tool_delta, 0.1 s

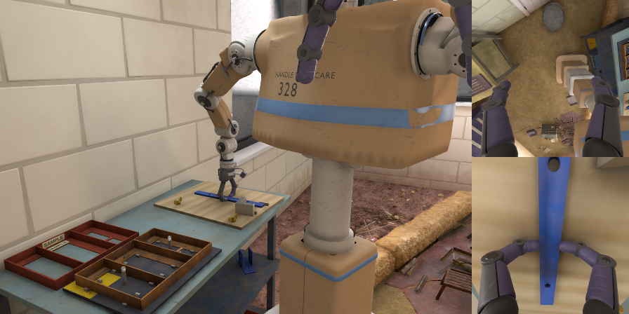R -40 542 1385, 0 100 0, -50 0 -87, 25, tips 0 -22 129, 0 20 129. L 116 3 298, 0 100 0, -64 0 77, 126, tips 0 75 146, 0 -74 147. Base. Camera 1391, 0 25 97, 100 1 0

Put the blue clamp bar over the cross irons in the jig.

R500500501500500500485t500512495i500481491 L500500500500500500500 B500500500
